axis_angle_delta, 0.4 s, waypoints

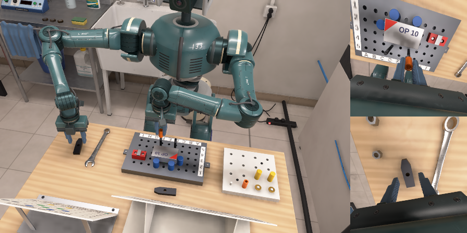R 388 -375 25, 1 0 -100, -22 98 0, 47. L 347 -31 109, 0 0 -100, 2 -100 0, 17. Base. Camera 1059 107 874, -72 -9 -68, -16 99 5

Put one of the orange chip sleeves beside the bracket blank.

right position: 0.0 0.0 0.0; rotation: -0.17 -0.10 0.98 0.1
left position: 0.1 0.1 -2.2; rotation: -0.36 -0.92 -0.14 0.1; gripper: 0.0
